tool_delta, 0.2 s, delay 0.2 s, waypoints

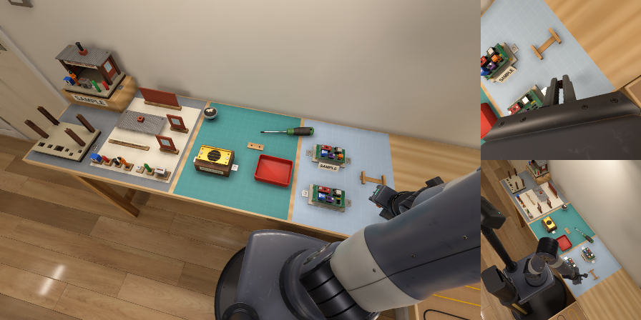R 413 624 222, 23 89 39, 81 5 -59, 11. Base. Head 14 60. Camera 706, 0 86 50, 100 0 0

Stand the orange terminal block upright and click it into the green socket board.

R476446493461500566489 B500499500 E497499
